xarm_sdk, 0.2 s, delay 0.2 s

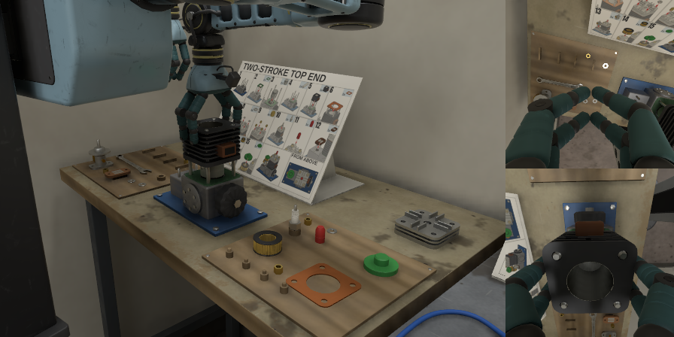R 370 46 171, 0 0 -100, -98 21 0, 86, tips 19 -50 131, 19 51 131, -19 51 131, -19 -50 131. L 496 293 244, 0 0 -100, 0 -100 0, 1, tips 18 10 130, 19 -7 129, -19 -7 129, -19 8 130. Base. Camera -278 -561 412, 74 57 -34, 61 -79 0
right.set_servo_cartesian([370.3, 45.9, 171.1, -179.7, 0.0, -102.3])
right.set_gripper_position(651)
right.move_thumb(18.8, -50.4, 130.6)
right.move_index(18.6, 51.3, 131.1)
right.move_middle(-18.6, 51.5, 131.1)
right.move_ring(-18.6, -50.4, 131.0)
left.set_servo_cartesian([496.4, 293.1, 244.4, -179.9, 0.0, 0.1])
left.set_gripper_position(6)
left.move_thumb(18.4, 9.8, 129.7)
left.move_index(18.6, -7.2, 129.0)
left.move_middle(-18.6, -7.4, 129.4)
left.move_ring(-18.6, 8.2, 129.5)
base.move(0.0, 0.0, 0.0)

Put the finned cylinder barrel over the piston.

right.set_servo_cartesian([369.9, 45.9, 157.4, -179.9, -0.2, -102.4])
right.set_gripper_position(540)
right.move_thumb(18.7, -20.4, 128.7)
right.move_index(17.6, 7.4, 125.1)
right.move_middle(-19.6, 7.6, 125.1)
right.move_ring(-19.6, -8.4, 125.0)
left.set_servo_cartesian([496.7, 293.6, 244.1, -179.9, -0.1, 0.1])
left.set_gripper_position(0)
left.move_thumb(18.4, -3.9, 122.2)
left.move_index(18.6, 12.8, 117.6)
left.move_middle(-18.6, 11.8, 116.8)
left.move_ring(-18.6, -11.9, 116.9)
